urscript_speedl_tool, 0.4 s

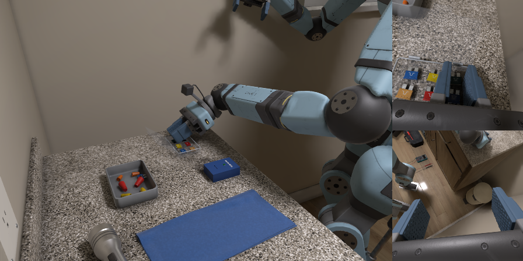R 184 90 1140, -20 68 -71, -95 -32 -4, 94. L -71 379 771, -80 48 -34, -40 -1 92, 21. Camera 407, -1 43 90, 100 3 0

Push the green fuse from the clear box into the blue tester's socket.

speedl(in_tool([0.000, 0.000, 0.000, 0.00, 0.00, 0.00]), a=5) # right
rq_move(0) # right
speedl(in_tool([0.010, -0.001, -0.005, 0.00, 0.01, 0.00]), a=5) # left
rq_move(255) # left
